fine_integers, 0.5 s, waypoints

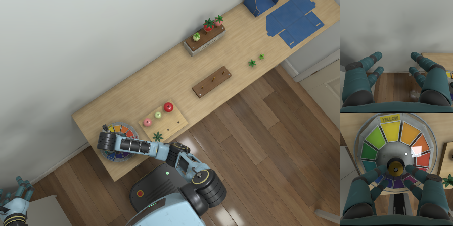R 418 -31 71, 0 -1 -100, -12 -99 1, 38, tips 18 -27 131, 19 27 131, -19 26 131, -19 -26 131. L 470 330 323, 82 0 -58, 0 -100 0, 58, tips 19 37 131, 19 -37 131, -19 -37 131, -19 37 131. Base. Camera 226 -184 1213, 15 -12 -98, -59 -81 1
41769,-3128,7078,31284,-1888,-2,3779,1837,-2720,13118,1857,2679,13082,-1857,2589,13068,-1857,-2608,13095,47022,32974,32267,27867,-57,14450,5760,1857,3676,13075,1857,-3704,13075,-1857,-3738,13098,-1857,3727,13073,0,0,0

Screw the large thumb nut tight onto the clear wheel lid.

42745,-5052,7060,27145,15812,-59,3785,1837,-2707,13156,1857,2693,13076,-1857,2604,13041,-1857,-2657,13103,47032,32891,32283,27884,-69,14455,5807,1857,3694,13077,1857,-3658,13073,-1857,-3799,13026,-1857,3788,13017,0,0,2
